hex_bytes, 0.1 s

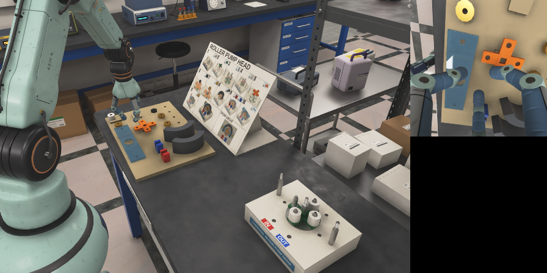R -290 595 989, 1 100 -1, 98 -1 18, 37, tips 0 -26 146, 23 13 146, -23 13 146. Base. Camera 691, -2 58 82, 100 3 0

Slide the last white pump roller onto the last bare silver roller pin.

90776281C80080170DBE9800800800800800800800800800800800800
